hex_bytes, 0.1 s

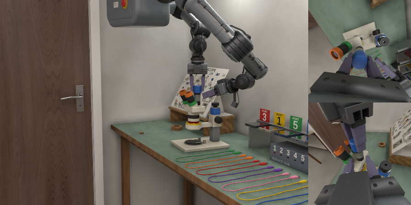R 257 261 1840, -71 37 59, 64 -1 77, 38. L 211 236 1876, 0 100 0, 99 0 -16, 42. Base. Camera 528, 0 16 99, 100 0 0

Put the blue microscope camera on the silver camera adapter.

8027FE83B800800800985800800800800800800A7C800800800
